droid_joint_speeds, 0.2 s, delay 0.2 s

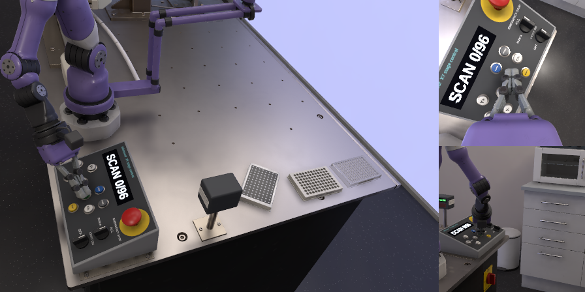R joints 46 12 141 -37 12 119, 276 -66 63, 54 28 -79, 46 -89 0, 0. Camera 767 -106 662, -61 42 -67, 41 89 18

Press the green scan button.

[0.03, -0.18, -0.23, -0.06, 0.47, 0.04, 1.00]
